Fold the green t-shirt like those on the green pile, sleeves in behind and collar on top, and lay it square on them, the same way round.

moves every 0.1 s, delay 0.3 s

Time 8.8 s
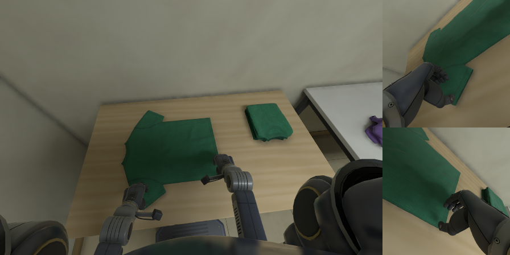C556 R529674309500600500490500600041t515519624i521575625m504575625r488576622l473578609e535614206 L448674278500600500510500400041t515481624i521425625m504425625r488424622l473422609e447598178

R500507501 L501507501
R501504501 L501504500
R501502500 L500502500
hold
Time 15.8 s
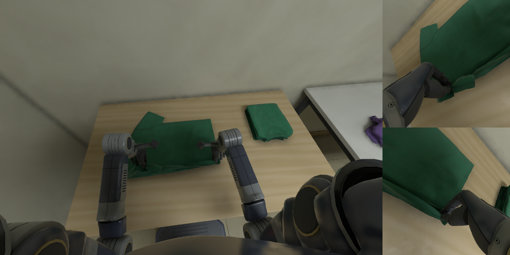C556 R528672320504592460491540591000t515540625i522551626m506551626r487547621l473549610e549629243 L446659310504592460509460409000t516459625i522448626m507450627r488453622l473451610e444629235

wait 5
R501500499499500500500 L500500500499500500500
R500500500498500500500 L499500503498500499500
R500500502497500500500 L499501507497500499500
R500500503496500499500 L499503510496500500500
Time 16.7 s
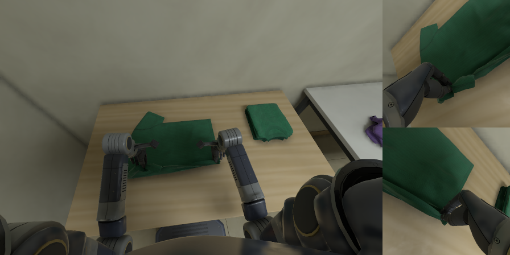C556 R528672321504592460491540591000t515540625i522551626m506551626r487547621l473549610e549629243 L446659310504592460509460409000t516459625i522448626m507450627r488453622l473451610e444629235

R500501504495500499500 L499505514495500500500
R499502504493500499500 L499507516493500499500m498514492
R499502505492500499500 L498509517492500499500
R499503505492500499500 L498512519492500499500
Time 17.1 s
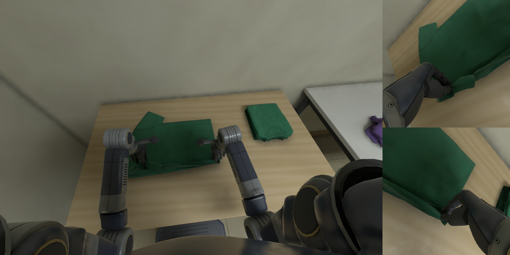C556 R528672322504590456491544589000t515540625i522551626m506551626r487547621l473549610e551629248 L445659313504590456509456411000t517459625i522448626m507450627r488453622l473451610e444629241

R500504505492500499500 L498515520492500499500
R500504505492500499500 L498517520493500499500
R500504505493500500500 L498517518493500499500
R500504505493500500500 L498516516494500500500
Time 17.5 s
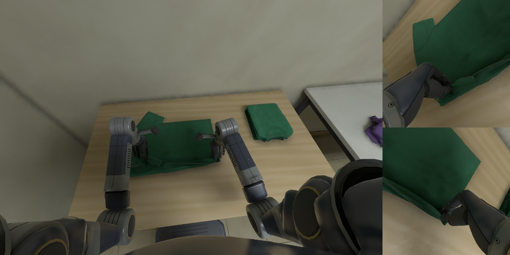C556 R528673323506584446492554584000t515540625i522551626m506551626r487547621l473549610e554629257 L445664321505584446508445417000t516458625i522447626m505450626r488453622l473451610e443628253

R500504504494500499500e506494519 L498514514495500500500
R499503503495500499500 L499512511496500500500
R500502501497501500500 L499508507497500500500
R500501500498500500500 L499505504
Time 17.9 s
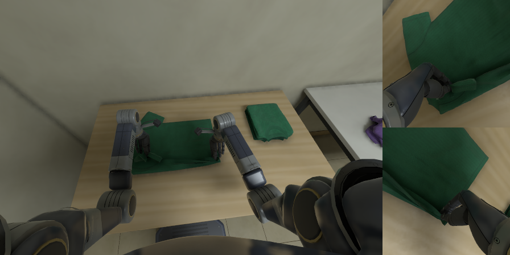C556 R528675325506577436492564577000t515540625i522551626m506551626r487547621l473549610e556627266 L444671329506577436507436424000t516457625i522447626m505450626r488453622l473451610e442625265

hold
L500500499
hold
hold
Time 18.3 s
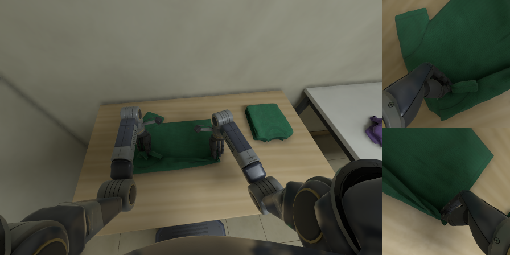C556 R528676326507573432493568573000t515540625i522551626m506551626r487547621l473549610e557626270 L443675333506573432507432427000t516457624i522447626m505450627r488453622l473451610e442622271

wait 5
R500499498t505538479i497479490m499489494r500502501l499502500 L500499499t504465480i497521490m500511493r500498500l499498500
Rt502518491i498496498m499501497r500509501l498510501 L500498499t501485492i498504498m499498497r499490501l498490501
R500499499t500492499i499512500m498514499r499521502l498517501 Lt500510499i499489499m500484500r500484500l498482501
Rt500483499i500517499r499523501l500517500 Lt500520500i500484499m500482499r500483500l500482500
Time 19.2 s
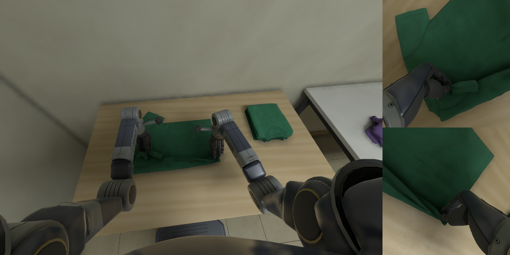C556 R528676326507573432493568573000t515540625i522551626m506551626r487547621l473549610e557625271 L443675333506573432507432427000t516457624i522447626m505450627r488453622l473451610e442622271

Rt500479500i500517498m499517500r500515500 Lt500524501i500483499m502482500
Rt500486500i500511499m500509500r501506498l501506499 Lt500516501i500489499m501491499r500491500l501494499
Rt500495500i500503500m500505500l501505499 Lt500505500i500497499m501497500l501495499
Lt500499500i500501500
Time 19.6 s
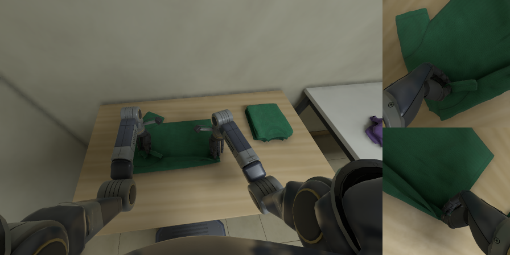C556 R528676326507573432493568573010t515536624i521560626m504562625r487565623l471564611e557626271 L443675333506573432507432427009t515463623i521439626m503438626r487439622l471436611e442622271

R500499500
R500498501m500503501 L500498501
R500498501 L500497502
R500498501m500502501 L500497501
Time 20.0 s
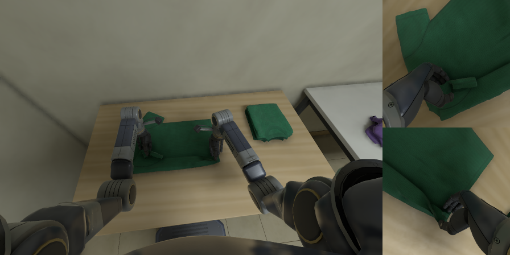C556 R528676326507573432493568573032t515523624i521570625m504569624r488570621l472571609e557626271 L443675333506573432507432427033t515477624i521429625m504430625r487430622l472428609e442622271

R500497501t500503500i500498500m501500500r500494500l500495500 L500497501
R500498502t501508499i500496499m500498499 L500497501
R500498502501500500500t501513498i500493499m500496499 L500498501
R500499502t501509498i500495499l500497500 L500499502
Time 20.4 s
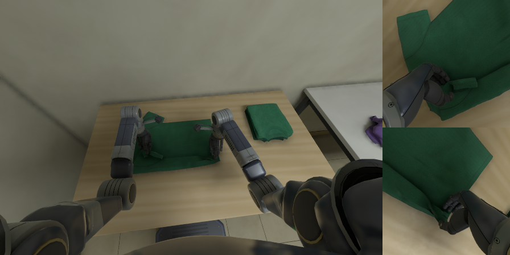C556 R528675327507573432493568573032t515523624i521570625m504571625r488571621l472572609e558625272 L443674334506573432507432427032t515476624i521430625m504430625r487430622l472427609e442622272

R499499504502500500500t500503500r500498500 L499499504502500500500
R499498507504500501500t499490502i500506501m500502501r500506500l500505500 L499498506504500500500
R499496509506500501500 L499497509505500500500
R499494510506500501500 L499495511506500501500
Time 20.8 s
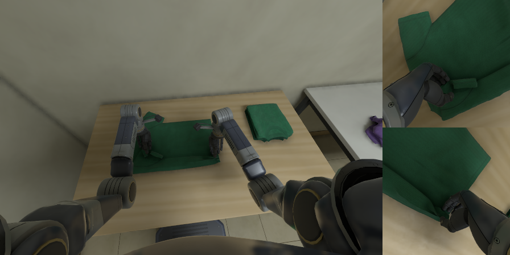C556 R528675328507573433493568573017t516534622i521564624m504568624r488565621l472567609e558625273 L443674335506573432507432427032t515476624i521430625m504430625r487430622l472427609e442621273

R499492512507500501500 L498492512507500501500
R499490513507500501500 L498489513508500501500
R498487513507501500500 L498486514508500501500
R498485513507501500500 L499485513507500501500
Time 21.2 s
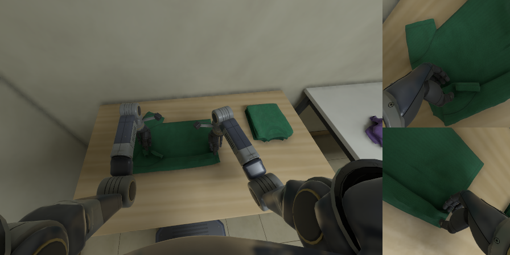C556 R527674333506578438492562578030t515525624i521569625m504569625r488570621l472572609e558625273 L443673339506578438507438422032t515476624i521430625m504430625r487430622l472427609e442621273

R499485512507500501500 L499485511506500500500
R499486510506499501500 L499486509506500500500
R499489507504500500500 L499489507505500500500
R499492504503500500500 L499492504
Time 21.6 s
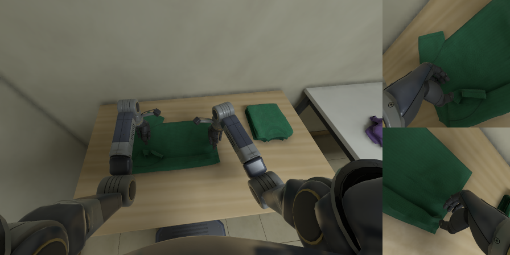C556 R526669339505585447493553584031t515524624i521570625m504570625r488571621l472572609e558624274 L442667346505585447508447416032t515476624i521430625m504430625r487430622l472427609e442620274

R500495501 L500495502501500500500
R500498500 L500498500
hold
hold
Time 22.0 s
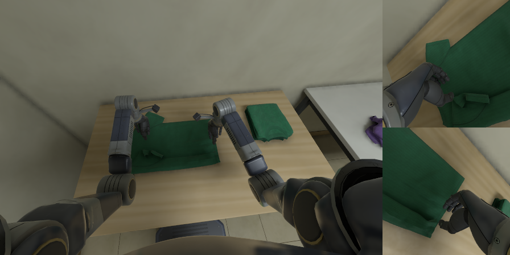C556 R526664343505588453492547588031t515524624i521570625m504570625r488571621l472572609e558624275 L442663350505588453508453412032t515476624i521430625m504430625r487430622l472427609e442620275

R500500500501500500500t500496500i500504500m500504500r500503500l500504500 L501500495502500501500t500505500i500495500m500495500r500495500l500495500
R500500501t500495500i500505500m500506500r500505500l500506500 L501500491505501501500
R499500504502500501500m500505500 L502500485508503501500
R499501507504500501500 L502500480511503501500
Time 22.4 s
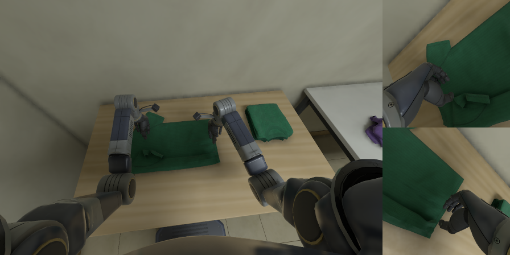C556 R526663344505588453492547588031t515524624i521570625m504570625r488571621l472572609e558624275 L442662350505588454508453412032t515476624i521430625m504430625r487430622l472427609e442620274

R499501509505500500500 L503501477513504501500
R499502511505500500500 L503502475515505500500
R498502513506500501500 L503503475516505500500
R498502515506500501500 L503503476516504500500
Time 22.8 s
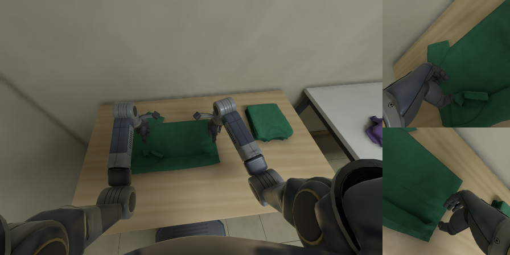C556 R526664347504590457491543590041t515519624i521575625m504575625r488576621l472578609e558624276 L442663344502594466505466406041t515481624i521425625m504425625r487425622l472422609e442627259

R498503516507500501500 L502503480515505500500
R498503517508500501500 L502504485514505500500
R498503517508500501500 L501505490514505499500
R498503518508500501500 L501508492514505499500
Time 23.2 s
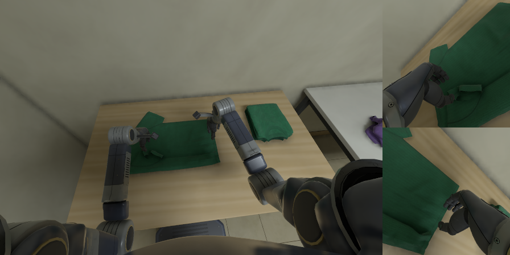C556 R525665353504593464491536593041t515519624i521575625m504575625r488576621l472578609e558623277 L444664335500599487499487401041t515481624i521425625m504425625r487425622l472422609e443629241

R498503519508500501500 L500511494514506499500
R498503518508500501500 L500512494515506498500
R498503518508500501500 L500513494514506498500
R498503517508500501500 L499513495512505498500
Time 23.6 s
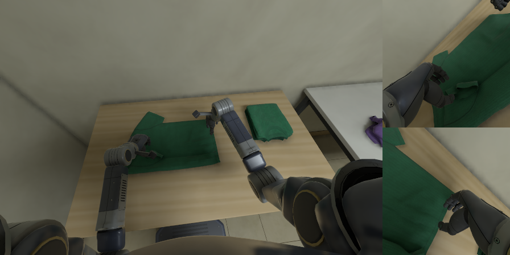C556 R524667362502597476490524597041t515519624i521575625m504575625r488576621l472578609e558623279 L444667331501599511490512401041t515481624i521425625m504425625r487425622l472422609e445627221

R499503516508500501500 L499510497509504499500
R499503515507501501500 L500506498506502499500
R498502514506501500500 L501503500
R498502512505500500500e503497505 L501501502501501500500
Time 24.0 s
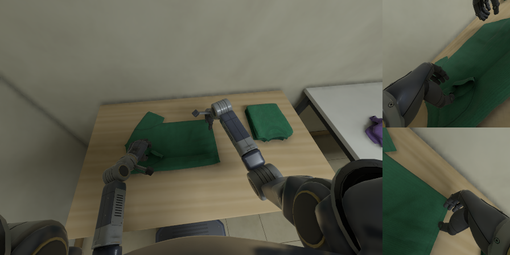C556 R523669370501599486490514599041t515519624i521575625m504575625r488576621l472578609e558622280 L444672330506596529483529406041t515481624i521425625m504425625r487425622l472422609e446626215

R499501510505500501500 L502500505
R500501508504500501500 L503500508
R500501505503500500500 L504499510
R500500503 L504499512
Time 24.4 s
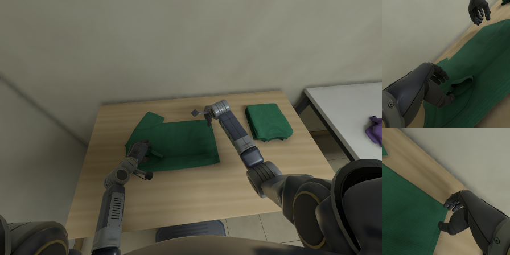C556 R523670378501600496490504599041t515519624i521575625m504575625r488576621l472578609e558621282 L444674331507594534481535408041t515481624i521425625m504425625r487425622l472422609e445625215

R500500500501500500500 L504499514
L504500515
L505500516
R500499499 L505499517
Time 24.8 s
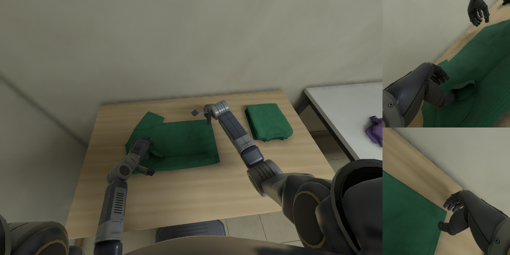C556 R523671380500600500491500600041t515519624i521575625m504575625r488576621l472578609e558621283 L446674335507594534481535408041t515481624i521425625m504425625r487425622l472422609e445627218

L504499517
L503500517
L503499517
L502499517
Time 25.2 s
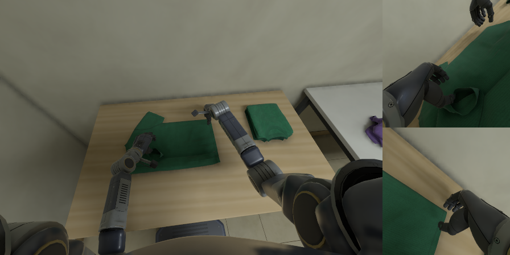C556 R523671380500600500491500600041t515519624i521575625m504575625r488576621l472578609e558621282 L448674343507594534481535408041t515481624i521425625m504425625r487425622l472422609e445628225

L501499515
L500499514
L500496514499498500500
L499492514497497501500
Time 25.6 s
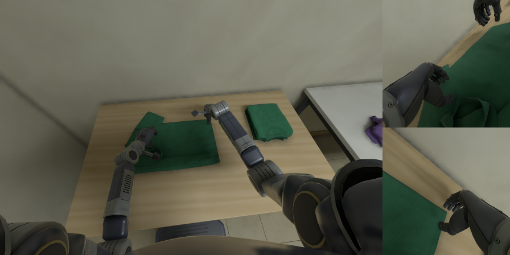C556 R523671380500600500491500600041t515519624i521575625m504575625r488576621l472578609e558621282 L449674351507594534481534408041t515481624i521425625m504425625r487425622l472422609e444629233

R500499499 L499487515495496501500
L499483516494494501500
L499481515494493501500
L499482513494493501500
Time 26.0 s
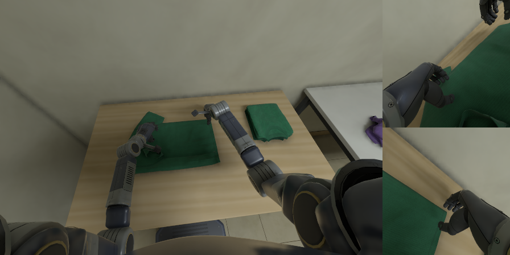C556 R523671380500600500491500600041t515519624i521575625m504575625r488576621l472578609e558621282 L449673357506595532483532407041t515481624i521425625m504425625r487425622l472422609e444629240

L498485509495495500500
L499489506497496500500
hold
L500498500
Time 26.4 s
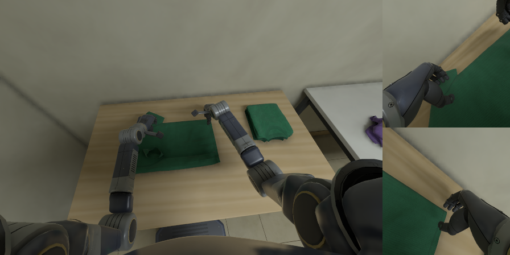C556 R522671380500600500491500600041t515519624i521575625m504575625r488576621l472578609e558621282 L448665364502598522492522403041t515481624i521425625m504425625r487425622l472422609e445628251

hold
hold
L499500494
L497500487502499500500
L495500478504497500500
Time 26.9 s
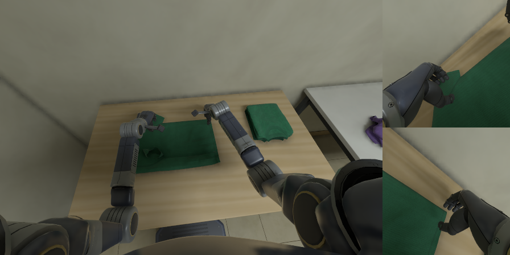C556 R522671380500600500491500600041t515519624i521575625m504575625r488576621l472578609e558621282 L448663366501598520495520402041t515481624i521425625m504425625r487425622l472422609e445628252

L494501471505497500500
L493502465506496500500
L492502461506495500500
L492503459507495500500
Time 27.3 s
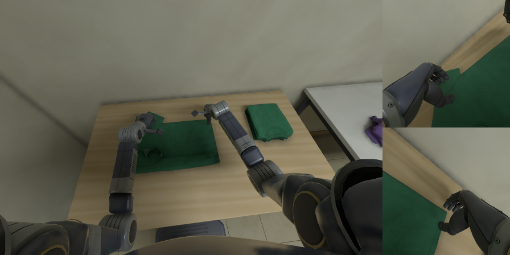C556 R522671380500600500490500600041t515519624i521575625m504575625r488576621l472578609e558621282 L447663359501597524498524403041t515481624i521425625m504425625r487425622l472422609e444629241

L492503460507496500500
L493503462507496500500
L494504467506496501500
L495504475505498501500
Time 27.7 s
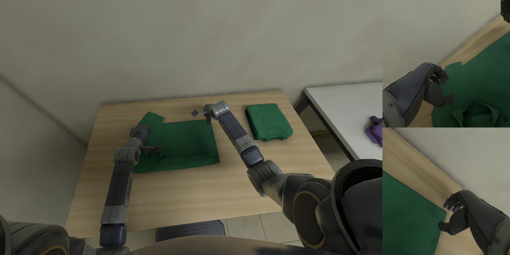C556 R523671380500600500491500600041t515519624i521575625m504575625r488576621l472578609e558621282 L443664342499594534504534406041t515481624i521425625m504425625r487425622l472422609e443627220

L497504482504499500500
L499506489503499500500
L499508494503500500500
L499510496502500501500
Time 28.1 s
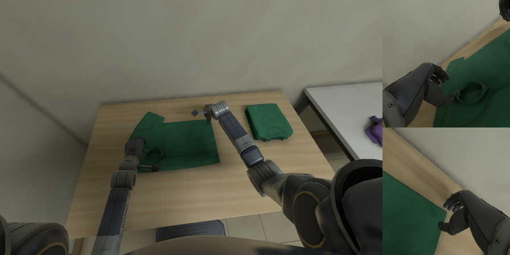C556 R522671380500600500490500600041t515519624i521575625m504575625r488576621l472578609e558621283 L440665331496591541508542409041t515481624i521425625m504425625r487425622l472422609e443623209

L500511496502500501500
L500511496502500500500
L500511497
L499509498501500500500
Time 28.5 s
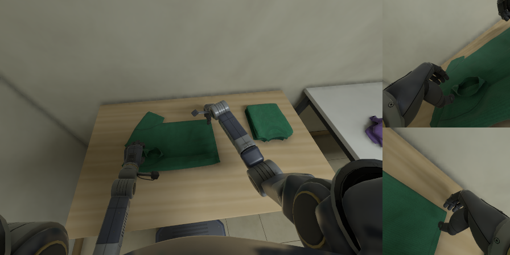C556 R522671380500600500490500600041t515519624i521575625m504575625r488576621l472578609e558621283 L439669328496589545508546411041t515481624i521425625m504425625r487425622l472422609e445621205

L500506499
L500502500
L499500502
L499500505
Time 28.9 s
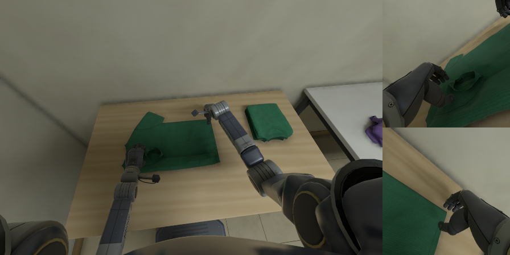C556 R522671380500600500491500600041t515519624i521575625m504575625r488576621l472578609e558621283 L439674327496588547508548412041t515481624i521425625m504425625r487425622l472422609e446621205

L500500507
L500499510
L499499512
L498500514
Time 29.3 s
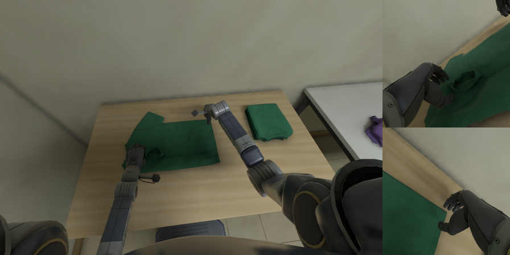C556 R522671380500600500491500600041t515519624i521575625m504575625r488576621l472578609e558621283 L439675329496588548508548412041t515481624i521425625m504425625r487425622l472422609e445622207

L498500515
L498499516
L498499517
L499500518
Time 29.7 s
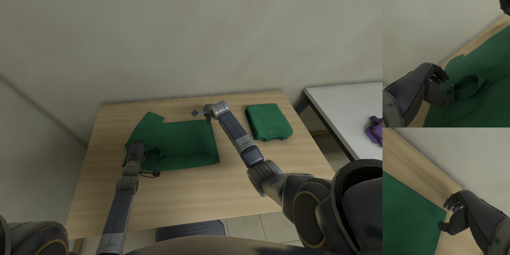C556 R522671380500600500491500600041t515519624i521575625m504575625r488576621l472578609e558621282 L439675335496588548508548412041t515481624i521425625m504425625r487425622l472422609e444625213

L498500518
L498499518
L499499518
L498499517
